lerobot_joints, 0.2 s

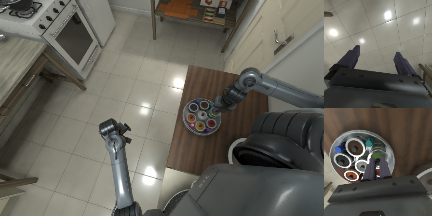R joints -63 51 41 131 -80 -31 -20, 149 -452 96, 0 0 -100, -89 -45 0, 14. L joints 13 -6 -29 82 12 -96 18, 462 33 14, 0 0 -100, 0 100 0, 94. Torso joints 557. Base. Camera 199 -40 804, 25 -26 -93, -72 -69 0
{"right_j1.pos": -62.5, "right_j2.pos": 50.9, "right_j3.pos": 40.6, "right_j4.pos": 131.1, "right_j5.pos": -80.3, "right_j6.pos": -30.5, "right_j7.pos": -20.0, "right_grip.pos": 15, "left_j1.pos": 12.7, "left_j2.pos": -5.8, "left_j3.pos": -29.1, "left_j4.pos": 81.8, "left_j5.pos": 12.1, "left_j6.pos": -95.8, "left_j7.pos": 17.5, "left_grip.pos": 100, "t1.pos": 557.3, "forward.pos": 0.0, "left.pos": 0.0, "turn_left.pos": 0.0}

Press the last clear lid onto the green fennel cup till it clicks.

{"right_j1.pos": -61.7, "right_j2.pos": 50.8, "right_j3.pos": 38.5, "right_j4.pos": 129.6, "right_j5.pos": -78.7, "right_j6.pos": -31.5, "right_j7.pos": -21.6, "right_grip.pos": 8, "left_j1.pos": 12.7, "left_j2.pos": -5.7, "left_j3.pos": -29.1, "left_j4.pos": 81.8, "left_j5.pos": 12.1, "left_j6.pos": -95.8, "left_j7.pos": 17.5, "left_grip.pos": 100, "t1.pos": 557.2, "forward.pos": 0.1, "left.pos": 0.0, "turn_left.pos": 0.0}
